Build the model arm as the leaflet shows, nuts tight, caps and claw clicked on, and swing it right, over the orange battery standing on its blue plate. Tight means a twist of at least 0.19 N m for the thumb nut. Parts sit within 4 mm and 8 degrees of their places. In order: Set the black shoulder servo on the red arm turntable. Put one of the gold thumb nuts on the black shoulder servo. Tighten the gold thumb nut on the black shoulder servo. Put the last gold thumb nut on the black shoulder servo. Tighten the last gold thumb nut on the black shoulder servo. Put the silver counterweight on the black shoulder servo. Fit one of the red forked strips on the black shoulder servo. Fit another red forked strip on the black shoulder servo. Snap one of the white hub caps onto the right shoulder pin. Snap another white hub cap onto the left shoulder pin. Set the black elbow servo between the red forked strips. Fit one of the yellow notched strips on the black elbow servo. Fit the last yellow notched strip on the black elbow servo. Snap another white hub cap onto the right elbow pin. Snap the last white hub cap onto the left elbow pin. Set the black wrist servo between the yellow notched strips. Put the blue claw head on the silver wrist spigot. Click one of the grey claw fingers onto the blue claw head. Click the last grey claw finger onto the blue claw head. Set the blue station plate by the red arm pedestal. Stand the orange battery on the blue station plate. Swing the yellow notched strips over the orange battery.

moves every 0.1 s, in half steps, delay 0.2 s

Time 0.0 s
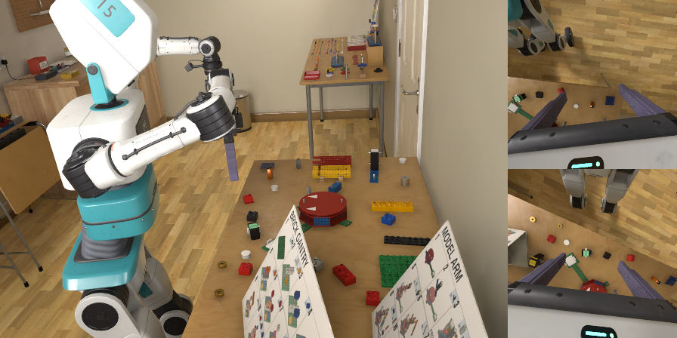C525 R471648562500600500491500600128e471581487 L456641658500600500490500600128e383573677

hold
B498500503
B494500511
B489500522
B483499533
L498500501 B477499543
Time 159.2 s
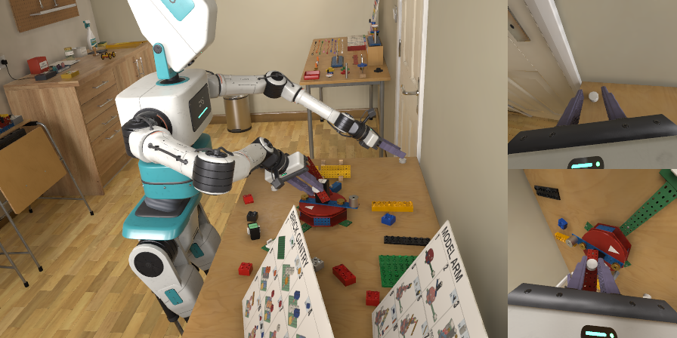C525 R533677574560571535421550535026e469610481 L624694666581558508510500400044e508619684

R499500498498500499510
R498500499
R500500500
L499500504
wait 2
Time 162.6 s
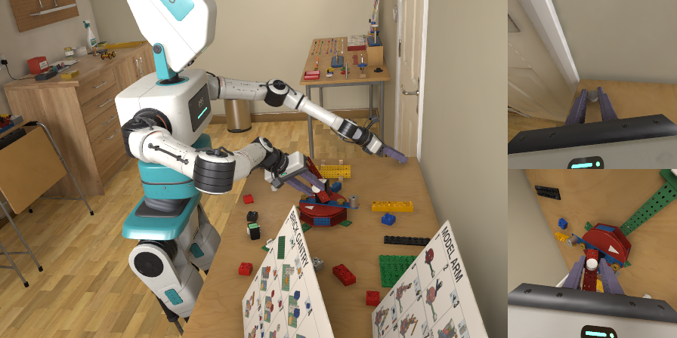C525 R533677574560572535421550534036e469610481 L627701666581558508510500400026e509625677

R480472471500536508527 L452462471486482533500
R479472460499550510500 L427468451479478542500e504432507
R478470447500560513500 L405472434473476546500e502440507
R477472439502566513500 L392474423471474548500
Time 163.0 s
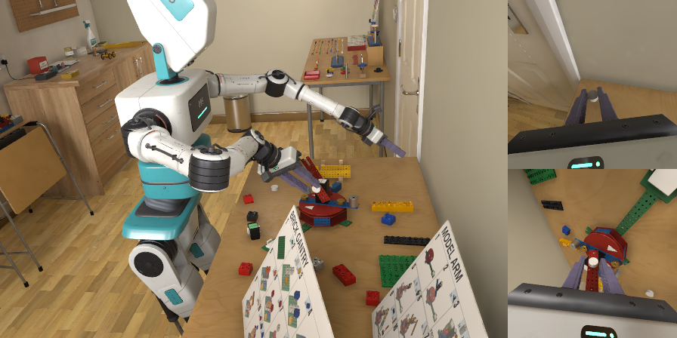C525 R529671569563573526425548545036e468607480 L622693663572569511519496402026e510615680

R477476437504568514500 L387478418469474547500
R477482437506568514500 L388482416468474545500
R479484433507570512500 L391482413467476540500
R477486432507572512500 L391484411466476538500
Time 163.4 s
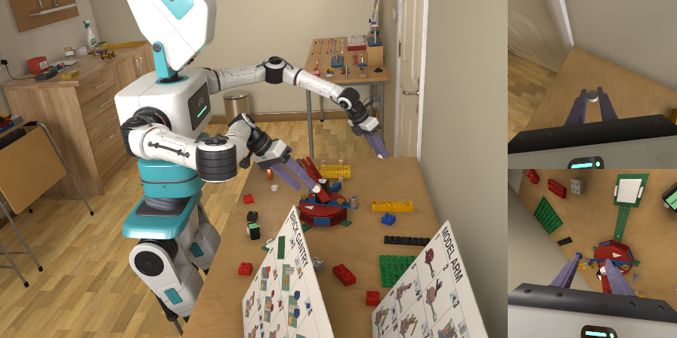C525 R523665556561579498451540577063e472604483 L600687647543590505540485410026e509605682

R477490432509572511500 L389486410466476538500
R476496434512572508500e494486494 L392486409462476535500
R476500434513572506500e486464490 L395486405461476532500
R476504434513572506500e481466486 L397484404459476531500e487510528
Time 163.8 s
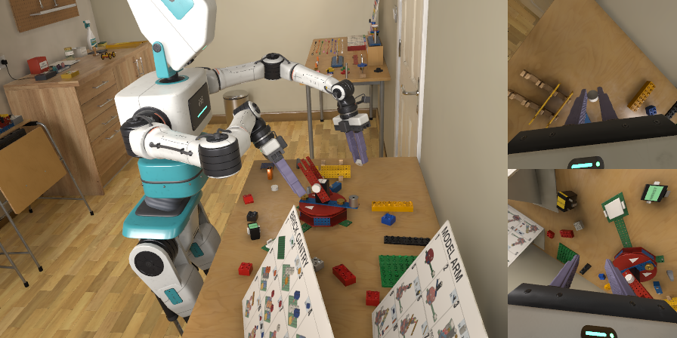C525 R518662542546585474495531595063e473603485 L576683628517598486561478424026e508602686

R477508437513574504500e478474483 L402484403458474529500
R477512437515574500500e473486477 L413486407459476525500
R479516439515574498500e469500472 L424490412461480524500
R478524441516576496500 L447492427469484518500
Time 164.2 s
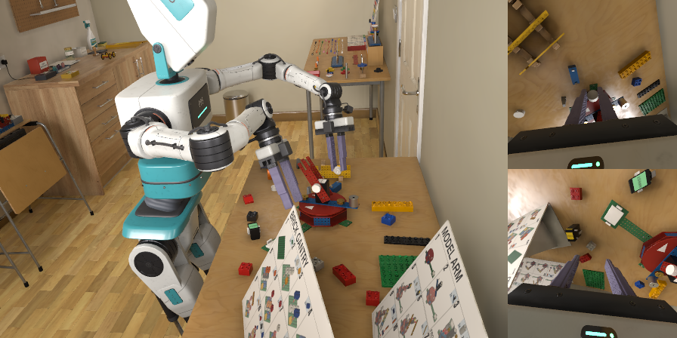C525 R513663527525590464546522586063e469596482 L553679607501591459579474444026e505605692

R480530442514576494500 L468496448480488511500
R483536445512576493500 L485496473488494505500
R484540449511576491500
R487544459508572488500 L500500500
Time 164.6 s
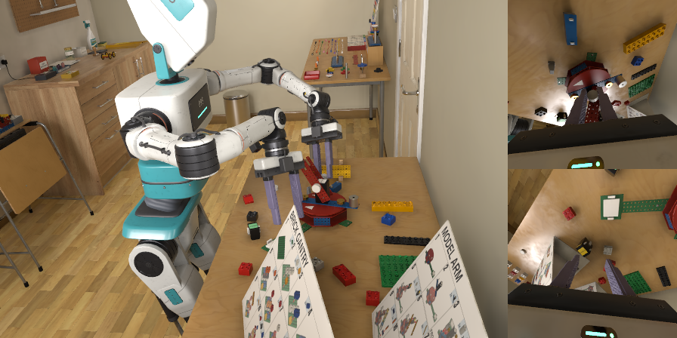C525 R508667514507594466587511548063e461599475 L541677592496580440588474460026e504609695

R491546468505562489500
R494544479504544493500
R497536489504526495500
R499520496501512496500
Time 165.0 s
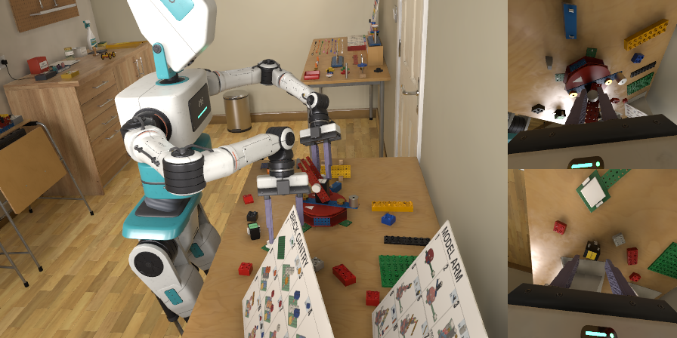C525 R505677504496596471600503496063e455604470 L540677591496579438589474462026e504610695

hold
R500500500
hold
hold
